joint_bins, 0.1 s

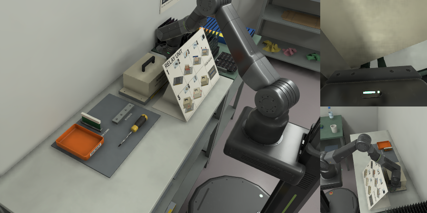R joints 20 64 62 5 54 -93, 628 -260 41, 2 7 -100, 94 -34 -1, 18. Torso joints 527. Base. Camera 74 901 934, 34 -66 -68, -87 -50 5

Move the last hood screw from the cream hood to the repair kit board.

128 128 128 128 128 128 0 128 128 128 128
